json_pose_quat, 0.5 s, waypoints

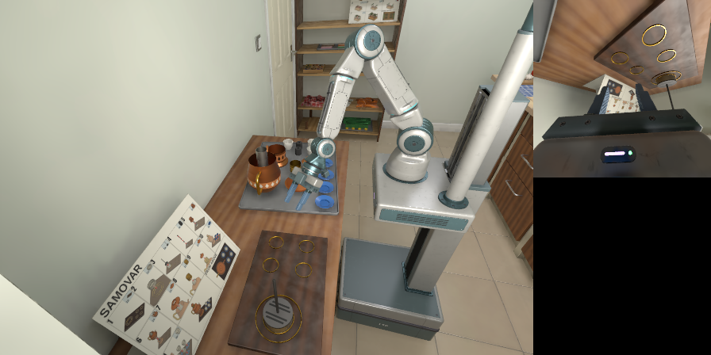R 459 287 169, 37 54 -75, -83 56 0, 48. Camera 304 965 827, 27 -75 -61, -96 -28 -8
{"arm": {"position": [0.459, 0.287, 0.169], "rotation": [0.311, -0.438, 0.828, 0.162], "gripper": 0.048}}

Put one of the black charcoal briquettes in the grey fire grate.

{"arm": {"position": [0.482, 0.082, 0.149], "rotation": [0.332, -0.300, 0.888, 0.112]}}
